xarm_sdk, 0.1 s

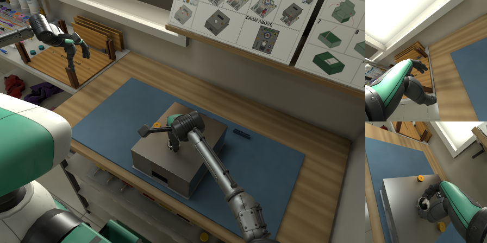R 477 -124 138, 0 0 -100, 76 65 0, 36, tips 16 22 124, 23 72 126, 6 72 125, -10 43 56, -22 41 51. L 583 377 170, 0 -1 -100, -97 -26 0, 79, tips 15 0 124, 24 -94 125, 7 -94 126, -10 -40 66, -22 -39 60. Base. Camera 40 -391 811, 58 32 -75, 52 -85 4
right.set_servo_cartesian([477.2, -123.7, 137.9, 179.9, 0.1, 130.2])
right.set_gripper_position(315)
right.move_thumb(15.5, 21.6, 124.3)
right.move_index(23.4, 72.3, 125.5)
right.move_middle(6.4, 72.2, 125.3)
right.move_ring(-10.1, 42.5, 56.0)
right.move_little(-21.8, 41.4, 50.7)
left.set_servo_cartesian([582.9, 376.7, 170.4, 179.9, -0.6, -74.8])
left.set_gripper_position(696)
left.move_thumb(14.5, 0.0, 124.1)
left.move_index(23.9, -93.6, 124.9)
left.move_middle(6.7, -93.7, 125.6)
left.move_ring(-9.8, -40.0, 66.1)
left.move_little(-21.7, -38.7, 59.7)
base.move(0.0, 0.0, 0.0)

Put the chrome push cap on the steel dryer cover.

right.set_servo_cartesian([476.5, -123.5, 135.7, 180.0, 0.1, 130.2])
right.set_gripper_position(182)
right.move_thumb(16.2, 35.5, 121.4)
right.move_index(22.5, 64.8, 124.2)
right.move_middle(6.2, 64.7, 123.3)
right.move_ring(-10.6, 42.1, 56.6)
right.move_little(-21.5, 41.4, 50.7)
left.set_servo_cartesian([582.9, 376.6, 170.3, 179.9, -0.6, -74.8])
left.set_gripper_position(698)
left.move_thumb(14.3, -0.3, 124.3)
left.move_index(24.0, -94.0, 125.0)
left.move_ring(-9.9, -40.3, 65.5)
left.move_little(-21.5, -38.7, 59.7)
